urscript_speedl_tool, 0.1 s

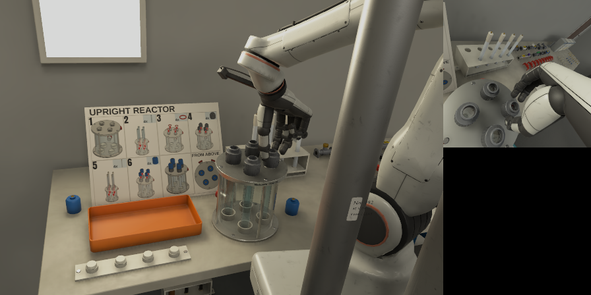R 164 402 871, 0 100 -1, 64 1 77, 46, tips 21 33 177, 34 100 178, 9 100 178, -14 57 94, -30 55 85. Base. Camera 642, 3 42 91, 100 -7 0

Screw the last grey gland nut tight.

speedl(in_tool([0.001, 0.005, 0.048, -0.03, 0.01, -1.01]), a=5)
rq_move(168)
set_thumb([0.000, 0.000, 0.000])
set_index([0.000, 0.000, 0.000])
set_middle([0.000, 0.000, 0.000])
set_ring([0.000, 0.000, 0.000])
set_little([0.000, 0.000, 0.000])
set_base([0.000, 0.000, 0.00])
